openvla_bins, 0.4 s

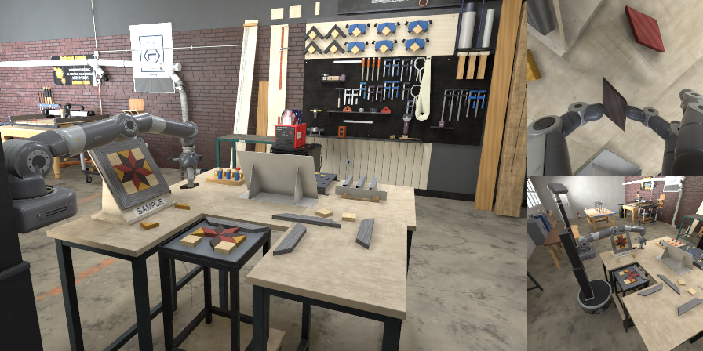R -383 45 1790, -3 95 30, -29 -29 91, 32, tips 0 -30 158, 30 111 168, 0 26 160, -30 110 168. Base. Camera 543, 1 -97 -24

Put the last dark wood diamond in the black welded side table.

140 138 88 128 141 131 48 128 128 128 128 130 127 128 129 128 128 129 127 128 128 128
